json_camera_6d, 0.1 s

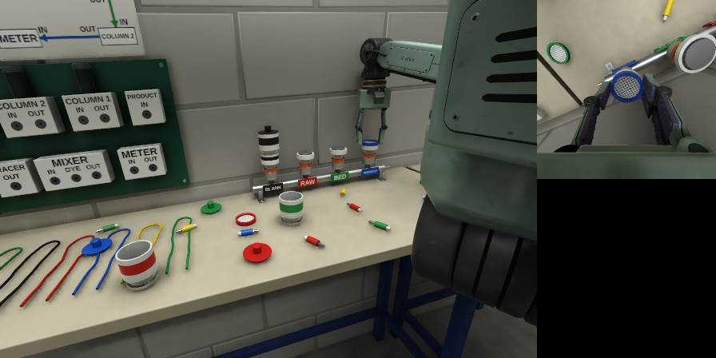R 321 -129 780, 7 93 35, -98 -1 20, 50. Base. Camera 316, -7 -93 -35
{"arm": {"position": [0.321, -0.129, 0.780], "rotation": [-0.192, 0.359, -0.914, -0.979, -0.007, 0.203], "gripper": 0.050}, "base": [0.000, 0.000, 0.000]}

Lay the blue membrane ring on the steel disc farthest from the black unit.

{"arm": {"position": [0.321, -0.128, 0.781], "rotation": [-0.191, 0.359, -0.913, -0.979, -0.006, 0.203], "gripper": 0.066}, "base": [0.000, 0.000, 0.000]}
